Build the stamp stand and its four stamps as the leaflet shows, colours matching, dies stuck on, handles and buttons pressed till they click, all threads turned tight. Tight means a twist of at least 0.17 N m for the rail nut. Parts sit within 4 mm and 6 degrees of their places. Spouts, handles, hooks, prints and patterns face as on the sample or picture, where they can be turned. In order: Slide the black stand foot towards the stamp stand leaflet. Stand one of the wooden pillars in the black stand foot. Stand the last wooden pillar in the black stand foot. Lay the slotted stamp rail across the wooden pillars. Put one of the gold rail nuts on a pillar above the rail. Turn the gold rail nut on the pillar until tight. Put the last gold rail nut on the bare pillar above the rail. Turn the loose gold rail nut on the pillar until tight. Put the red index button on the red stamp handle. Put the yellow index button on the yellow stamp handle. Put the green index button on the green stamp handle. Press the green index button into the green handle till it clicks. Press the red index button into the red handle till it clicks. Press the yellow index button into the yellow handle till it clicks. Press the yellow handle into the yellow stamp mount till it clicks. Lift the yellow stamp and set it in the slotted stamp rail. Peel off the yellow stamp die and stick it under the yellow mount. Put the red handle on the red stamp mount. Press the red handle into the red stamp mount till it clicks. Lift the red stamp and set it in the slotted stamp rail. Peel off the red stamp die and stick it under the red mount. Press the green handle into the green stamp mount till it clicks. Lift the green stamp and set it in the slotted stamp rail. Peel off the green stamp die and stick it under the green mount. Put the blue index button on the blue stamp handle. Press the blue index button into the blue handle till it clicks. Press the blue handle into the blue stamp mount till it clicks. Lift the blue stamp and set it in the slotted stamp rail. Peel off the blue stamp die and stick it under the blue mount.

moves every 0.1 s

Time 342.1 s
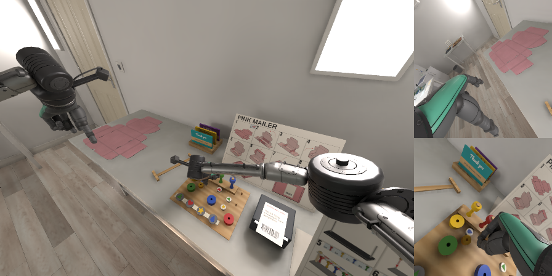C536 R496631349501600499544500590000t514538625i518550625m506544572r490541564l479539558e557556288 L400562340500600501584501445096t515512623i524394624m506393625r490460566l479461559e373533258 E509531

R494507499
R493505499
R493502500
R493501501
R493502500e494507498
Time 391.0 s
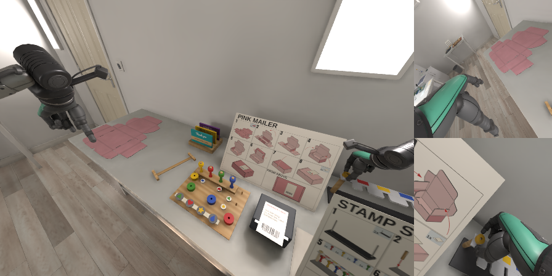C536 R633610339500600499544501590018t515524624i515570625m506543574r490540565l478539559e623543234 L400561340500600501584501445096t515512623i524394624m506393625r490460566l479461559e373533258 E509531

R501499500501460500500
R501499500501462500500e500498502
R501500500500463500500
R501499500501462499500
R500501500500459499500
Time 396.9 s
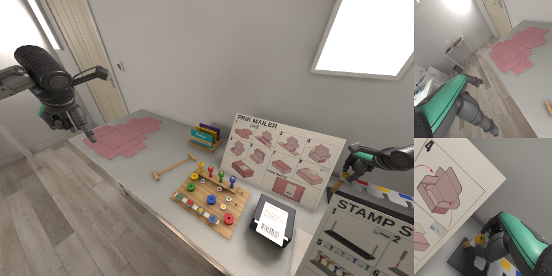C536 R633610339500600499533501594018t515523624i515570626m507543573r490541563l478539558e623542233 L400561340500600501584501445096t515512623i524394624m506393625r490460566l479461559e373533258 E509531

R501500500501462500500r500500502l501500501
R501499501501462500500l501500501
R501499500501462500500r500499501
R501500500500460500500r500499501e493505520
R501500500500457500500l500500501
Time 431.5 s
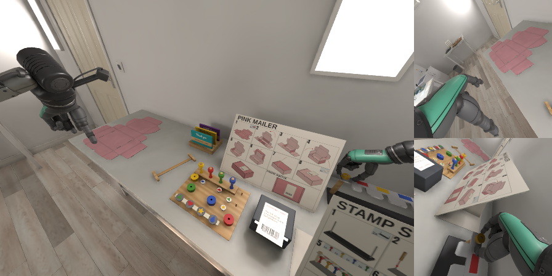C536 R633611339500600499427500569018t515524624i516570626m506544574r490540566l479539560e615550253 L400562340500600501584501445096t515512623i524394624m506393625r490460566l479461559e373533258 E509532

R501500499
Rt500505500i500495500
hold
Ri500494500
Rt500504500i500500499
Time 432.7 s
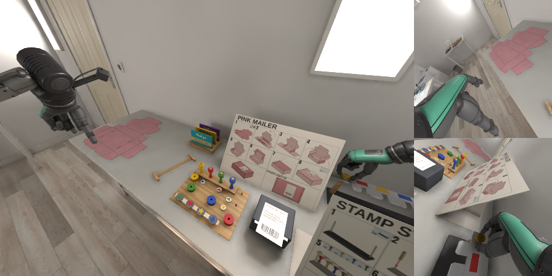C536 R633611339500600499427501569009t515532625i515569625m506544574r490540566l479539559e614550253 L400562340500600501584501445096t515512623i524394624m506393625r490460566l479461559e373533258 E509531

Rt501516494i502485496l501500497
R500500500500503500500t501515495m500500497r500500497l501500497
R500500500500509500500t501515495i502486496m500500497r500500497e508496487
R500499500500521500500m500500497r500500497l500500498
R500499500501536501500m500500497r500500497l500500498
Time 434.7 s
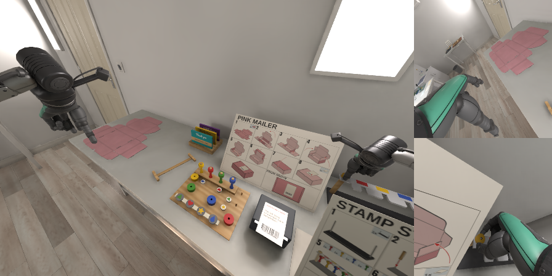C536 R633611339499600501582500557008t513532624i516565625m506545563r490543556l478542551e621545240 L400562340500600501584501445096t515512623i524394624m506393625r490460566l479461559e373533258 E509531

Rt500499500i500501500
Rt500499500
Rt500499499i500502500
Rt500500499i500503500
Rt500499499i500504500
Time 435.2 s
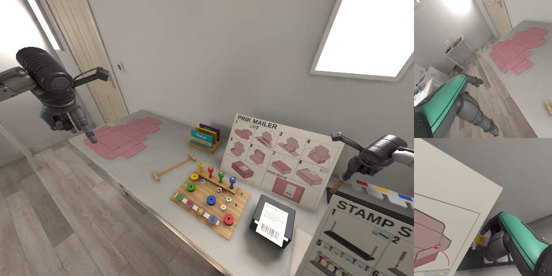C536 R633611339500600501582500557014t513527624i516567625m506545563r490543556l478542551e621545240 L400562340500600501584501445096t515512623i524394624m506393625r490460566l479461559e373533258 E509531

Rt501499500i501501500
Ri501499500
R500500499499494500500i500498500
R500500499499486500500m500500501
R500500499500471500500t501497500i499501500m500499505r500500503l500500503
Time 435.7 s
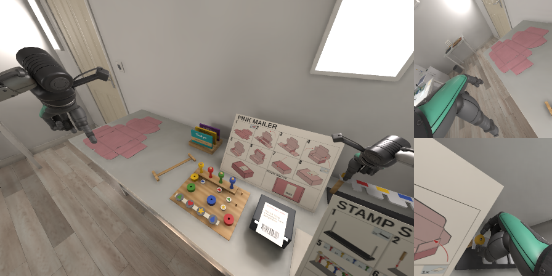C536 R633611339500600500577501564015t513526624i516567625m506545563r490543556l478542551e621545239 L400562340500600501584501445096t515512623i524394624m506393625r490460566l479461559e373533258 E509531

R500500499500458500500m500498507r500499504l501498505
R501499499501456499500i499502500m500499508r500498507l501498506
R501499500501459500500m500500503
R501499500501462500500t501500500m500500502r500500503l500500502
R501499500501463500500m500500502r500500502l500500502e499500504
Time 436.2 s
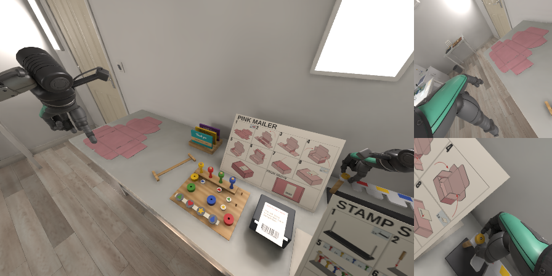C536 R633611339500600499514501599018t514523624i515570625m506543571r490541564l479540558e623544233 L400562340500600501584501445096t515512623i524394624m506393625r490460566l479461559e373533258 E509531

R501500500500463500500r500500502
R501500500500460499500m500500502l500499501
R500501500500457500500r500499501
R500500500501457500500
R499500501500464500500
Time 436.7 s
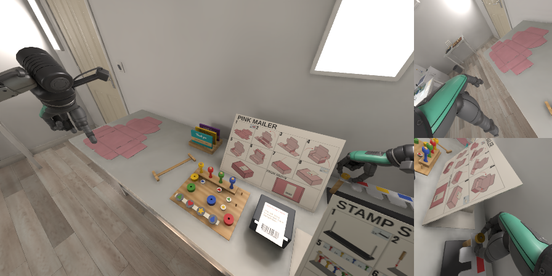C536 R633611339500600499445500584018t515523624i515570625m506543573r490540566l478539559e619548245 L400562340500600501584501445096t515512623i524394624m506393625r490460566l479461559e373533258 E509531

R500500500500475500500
R500500500500487500500
Rt499500500
hold
Rt499504500i500498500m500501501
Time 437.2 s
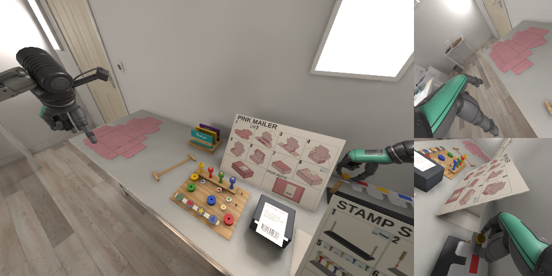C536 R633611339499600500427500568018t515524624i515570625m506543573r490540566l478539559e614550253 L400562340500600501584501445096t515512623i524394624m506393625r490460566l479461559e373533258 E509531

Rt500504500i500497500
Rt500504500
Rt500504500i500497500
Rt500504500i500501500
Rt500504500
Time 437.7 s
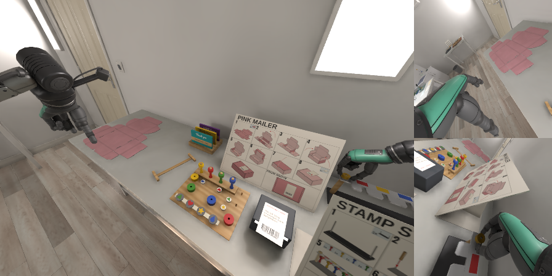C536 R633611339499600499427500569012t515529624i515568625m507544574r490540566l478539559e614550253 L400562340500600501584501445096t515512623i524394624m506393625r490460566l479461559e373533258 E509531

Rt500504500i500502500
Rt500504500
Rt500504500
Rt500503499i500497500
Rt501509497i501491498m500500497r500500498l501500498
Rt501515495i502486497r500500497
R500500500500503500500i502487496m500500497r500500497l501501497
R500500500500509500500t501515495i502487496m500500497r500500497
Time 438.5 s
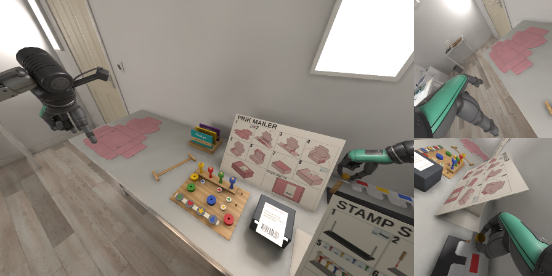C536 R633611339500600499430500571007t515533624i516567625m507544571r490540563l479540556e615550253 L400562340500600501584501445096t515512623i524394624m506393625r490460566l479461559e373533258 E509531

R500500500500519500500m500500497r500500497l500500498
R500500500500534500500m500500497r500500497l500500498e518489461
R500499500501543500500i501488497m500500497r500500497l500500498
R499499500501543501500
R499499501501540501500t504515495m500500497r500501498l500501498
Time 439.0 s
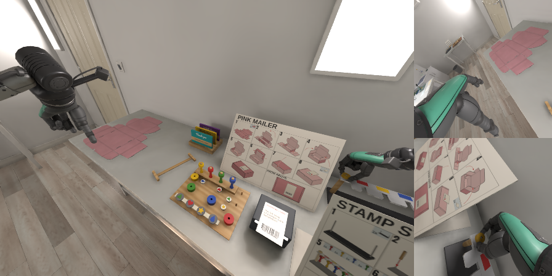C536 R633611339500600499485501599007t514533624i516566625m507544567r491540559l479540553e622545237 L400561340500600501584501445096t515512623i524394624m506393625r490460566l479461559e373533258 E509531

R499499501501538501500
R499499501500538501500t504515495m500500497r499501498l500501498
R499499501500538501500
R500499502500542500500
R500499502500546500500m500501499r500502499l500501499
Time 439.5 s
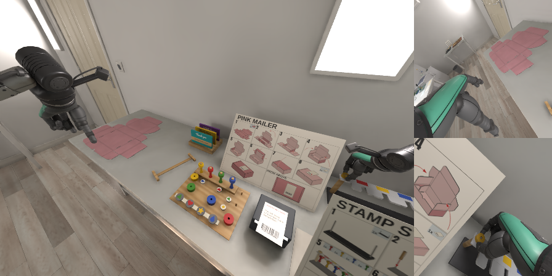C536 R633611339499600500554501584007t514532624i516565625m507544563r490541557l478541551e623543234 L400561340500600501584501445096t515512623i524394624m506393625r490460566l479461559e373533258 E509531

R501499502500542500500
R501499502500533500500
R501499502499520499500
hold
R502499501500502500500t506516495i500490497
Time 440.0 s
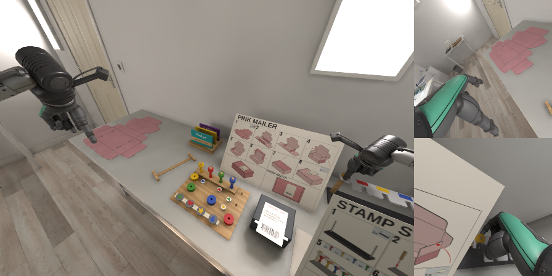C536 R633611339500600500582500557008t513532624i516565625m507545563r490543556l478542551e621545240 L400561340500600501584501445096t515512623i524394624m506393625r490460566l479461559e373533258 E509531

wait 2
Rt504514496i501492498
Rt502506498i501497499
Rt500499500i500501500
Rt500499500i500501500
Rt500499500i500502500
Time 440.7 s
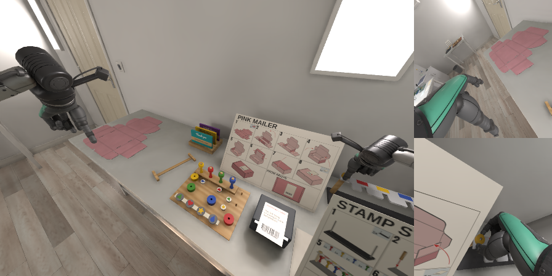C536 R633611339500600501582500557012t514529625i515566624m507545563r490543556l478542551e621545240 L400561340500600501584501445096t515512623i524394624m506393625r490460566l479461559e373533258 E509531

Rt501499500i500503500
Rt501499499i500503500
Ri500501500
Ri500498500
R500500500499495500500
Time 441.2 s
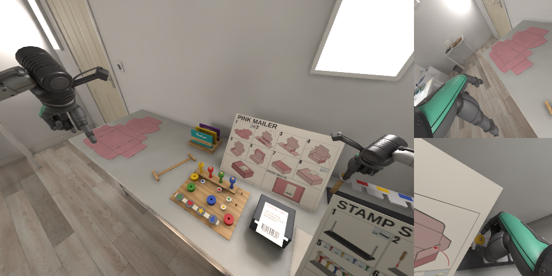C536 R633611339500600501582500557014t514527624i515567624m507545563r490543556l478542551e621545240 L400561340500600501584501445096t515512623i524394624m506393625r490460566l479461559e373533258 E509531

R500500500499487500500
R500500499500473500500
R500500499500459500500
R501499499501455500500
R501499499501458500500
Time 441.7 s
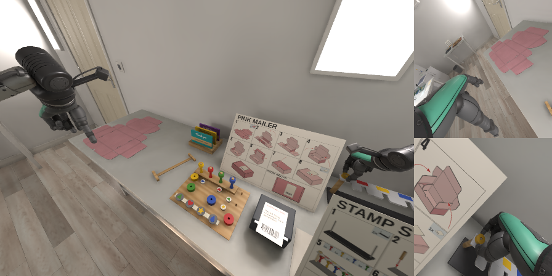C536 R633611339499600499535501593014t515527624i515567624m507545563r490543556l478542551e623544234 L400561340500600501584501445096t515512623i524394624m506393625r490460566l479461559e373533258 E509531

R501499500501461499500
R501500500501462499500t500499501m500500501
R501500500500462500500
R501500500500460500500t500497500i500501500m500499504r500498502l501498502
R500500500500457500500m500499503
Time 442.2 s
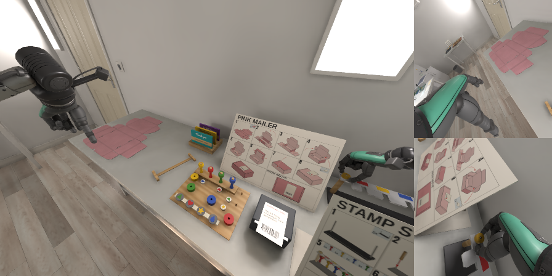C536 R633611339500600499466501594016t515525624i515568625m507544565r490541557l478541552e622546237 L400561340500600501584501445096t515512623i524394624m506393625r490460566l479461559e373533258 E509531

R499500500500457500500t500498500i500501500r500499502l500499501
R499500500500464500500l500500501
R500500500500474500500r500501501
R501500499500487499500i500499500
hold
